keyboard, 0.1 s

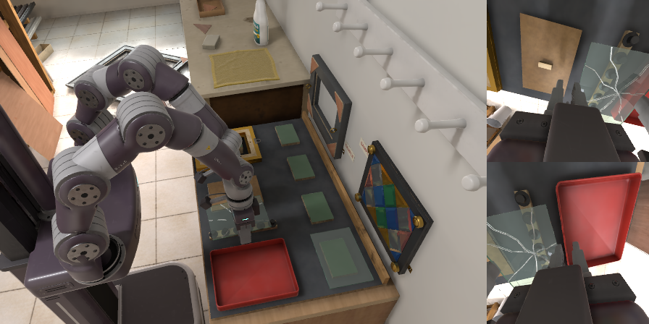R -40 832 545, 3 99 -16, 24 -17 -96, 20. L -78 836 695, -2 100 7, 23 7 -97, 20. Base. Camera 923, -4 71 71, 100 5 0

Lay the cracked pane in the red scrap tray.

R> z2 L> z2 B 1 -26 -0.8
